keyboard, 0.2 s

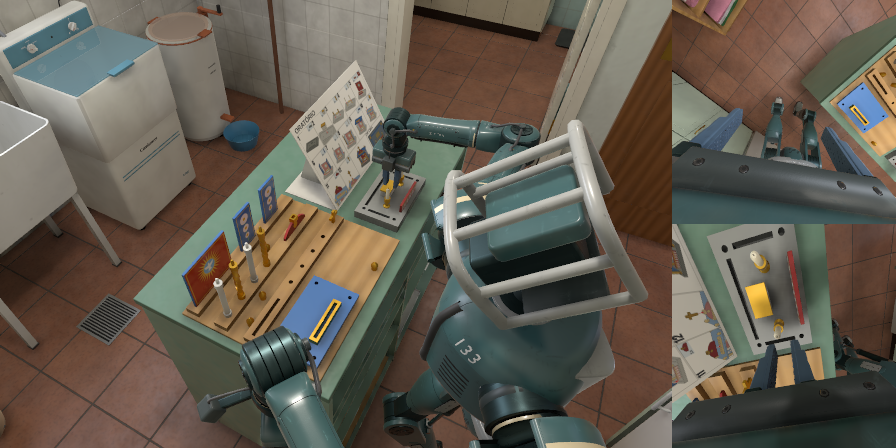R 152 967 1023, 0 100 0, 88 0 -47, 20. L -72 707 243, 0 100 0, -5 0 100, 110. Base. Camera 1108, -1 75 66, 100 1 0

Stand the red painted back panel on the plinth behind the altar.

R> a40 r10 s24 z3
